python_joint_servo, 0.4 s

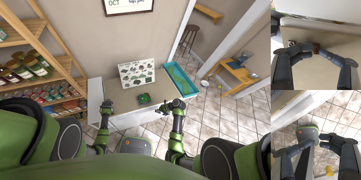R joints 8 -9 109 41 -103 90, 401 -198 119, 0 0 -100, 0 -100 0, 15, tips 0 -17 129, 12 16 131, -12 16 131. L joints 12 -13 96 -12 -44 -161, 426 312 19, 0 0 -100, 90 43 0, 15, tips 0 16 129, 12 -16 131, -12 -16 130. Torso joints 804. Base. Camera 101 9 947, 54 7 -84, 13 -99 0
right.servo_j([0.147, -0.155, 1.901, 0.710, -1.798, 1.571])
right.gripper.move(0.015)
right.move_thumb(0.000, -0.017, 0.129)
right.move_index(0.012, 0.016, 0.131)
right.move_middle(-0.012, 0.016, 0.131)
left.servo_j([0.211, -0.227, 1.674, -0.218, -0.774, -2.804])
left.gripper.move(0.015)
left.move_thumb(0.000, 0.016, 0.129)
left.move_index(0.012, -0.016, 0.131)
left.move_middle(-0.012, -0.016, 0.130)
torso.move(0.804)
base.move(0.000, 0.000, 0.000)

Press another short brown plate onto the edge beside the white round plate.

right.gripper.move(0.016)
right.move_index(0.012, 0.015, 0.131)
left.servo_j([0.207, -0.230, 1.675, -0.222, -0.774, -2.797])
left.gripper.move(0.016)
left.move_thumb(0.000, 0.017, 0.130)
